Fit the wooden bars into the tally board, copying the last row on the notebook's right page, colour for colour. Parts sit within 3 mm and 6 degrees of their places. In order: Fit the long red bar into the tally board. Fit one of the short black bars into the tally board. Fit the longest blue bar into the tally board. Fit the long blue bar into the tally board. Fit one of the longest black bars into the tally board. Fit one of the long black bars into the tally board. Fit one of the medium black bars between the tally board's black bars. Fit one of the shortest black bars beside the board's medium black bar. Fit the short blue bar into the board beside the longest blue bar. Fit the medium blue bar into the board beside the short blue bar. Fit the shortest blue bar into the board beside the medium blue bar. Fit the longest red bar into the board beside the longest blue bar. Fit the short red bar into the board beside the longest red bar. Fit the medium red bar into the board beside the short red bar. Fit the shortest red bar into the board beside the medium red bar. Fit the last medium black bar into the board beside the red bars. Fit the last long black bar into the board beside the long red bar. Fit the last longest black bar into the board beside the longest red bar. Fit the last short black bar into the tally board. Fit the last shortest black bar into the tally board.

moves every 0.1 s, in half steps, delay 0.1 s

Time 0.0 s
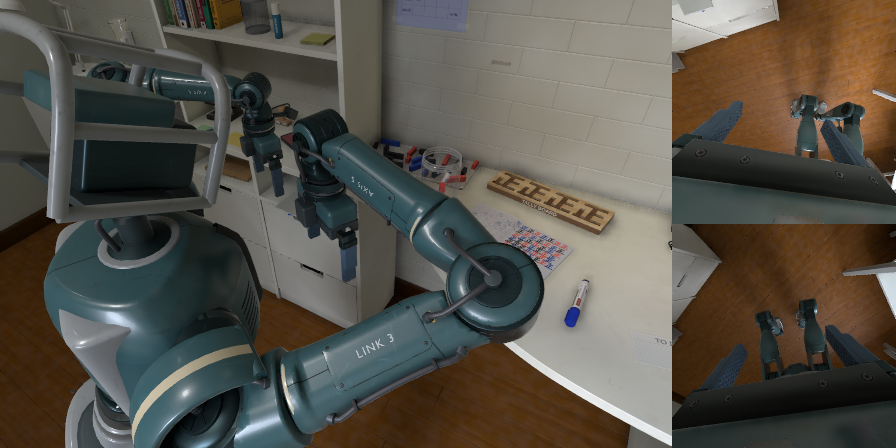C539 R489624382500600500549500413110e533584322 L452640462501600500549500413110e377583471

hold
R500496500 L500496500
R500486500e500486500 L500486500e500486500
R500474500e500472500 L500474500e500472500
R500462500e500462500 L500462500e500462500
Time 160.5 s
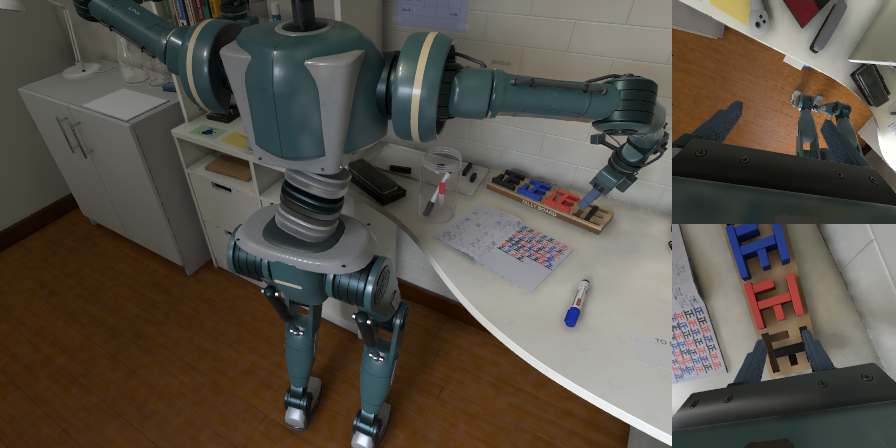C539 R646674482481595524579500561041e613582421 L431602545501600500593500463110e366546505

R420492572492546494500e502480502
R418498572491548496500
R416500572489548496500
R417502570487548499500
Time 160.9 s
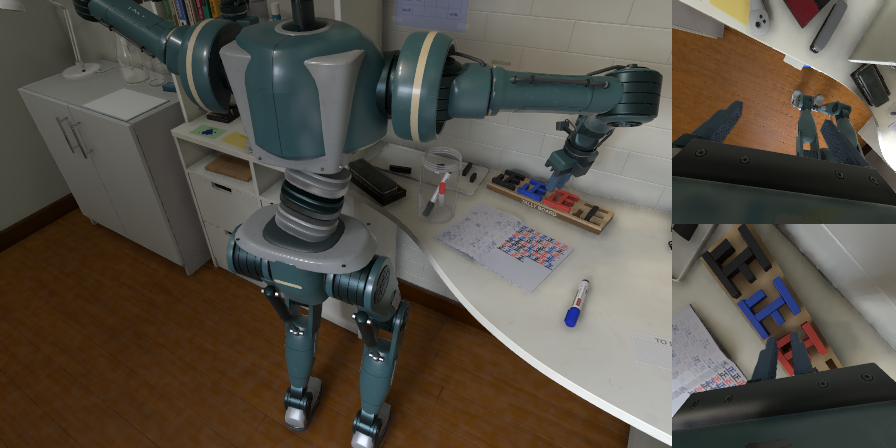C539 R628673497493597522595500531019e614579424 L431602545501600500593500463110e366546505

R419502570489548498500
R419502570489548498500e498494580
R419502570488548501500e491492596
R420502572488550503500
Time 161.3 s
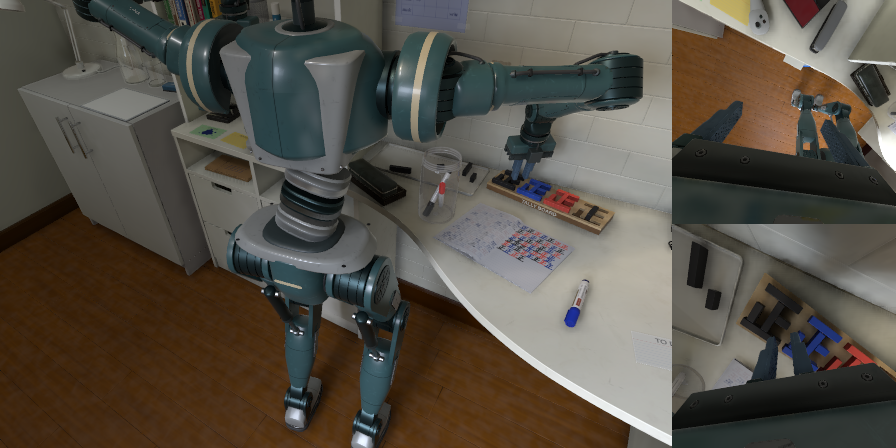C539 R611674512501599514600500496019e614578442 L431602545501600500593500463110e366546505

R417508570488550503500
R417512570488548503500
R419512568489546505500
R426512564491544504500e456512588
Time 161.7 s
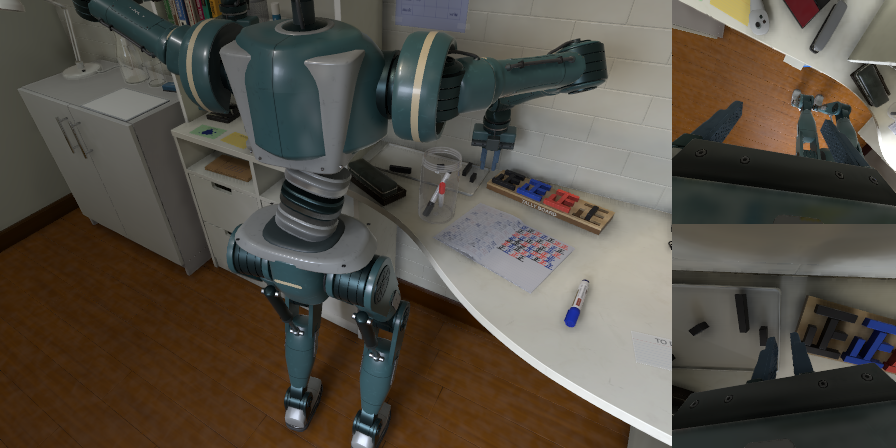C539 R593676527502600504592500462019e607581463 L431602545501600500593500463110e366546505

R445510547493534504500
R466508530497520503500
R484508512498510502500
R497506503
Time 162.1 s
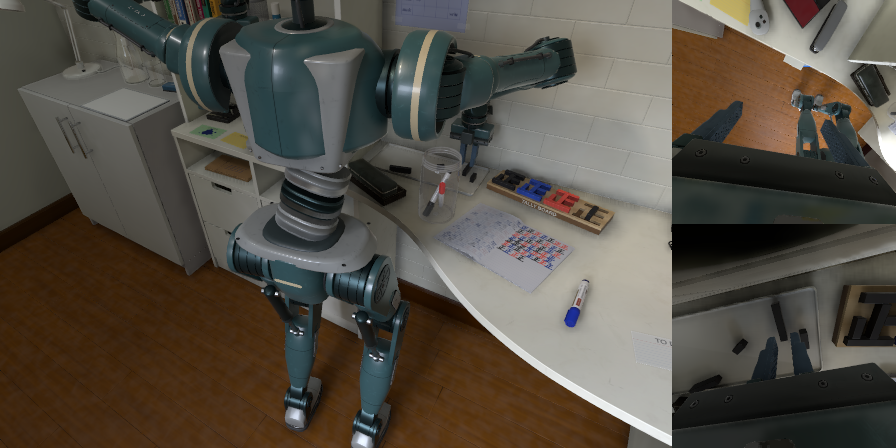C539 R585678535500600500584500446019e601583473 L431602545501600500593500463110e366545505

hold
hold
R500500500
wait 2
R500508500
R502518500500498500500
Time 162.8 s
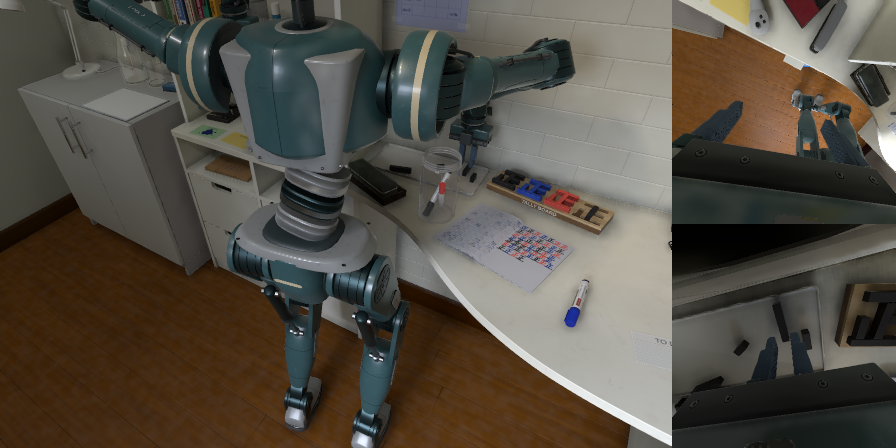C539 R585678535500600500584500446019e601584473 L431602545501600500593500463110e366545505

R502526500
R500528500
R500520500
R500512500500500500481
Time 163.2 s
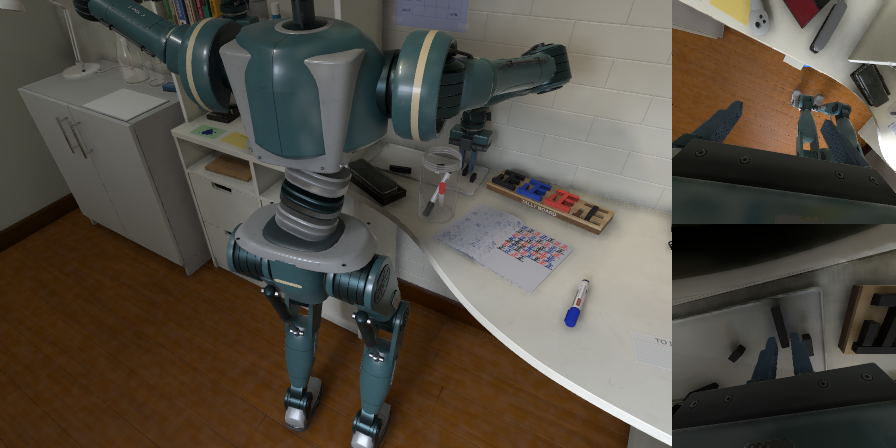C539 R585684535500600500585500447019e600587474 L431602545501600500593500463110e366545505

hold
hold
hold
hold
